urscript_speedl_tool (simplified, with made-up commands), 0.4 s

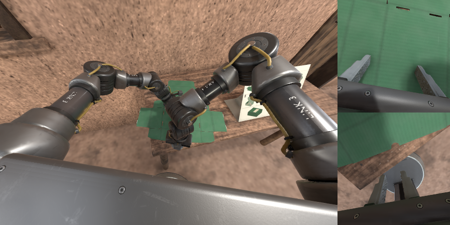R 44 582 199, 0 100 0, 98 0 -20, 30. L 61 632 454, 50 86 -7, -14 0 -99, 96. Base. Head 8 55. Camera 651, 0 82 57, 100 0 0

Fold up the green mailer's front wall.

right: speedl(in_tool([0.010, -0.001, 0.059, 0.00, 0.00, 0.00]), a=5)
right: rq_move(185)
left: speedl(in_tool([-0.011, -0.010, 0.015, 0.00, 0.00, 0.00]), a=5)
left: rq_move(32)
set_base([0.000, 0.000, 0.000])
set_head([0.00, 0.00])
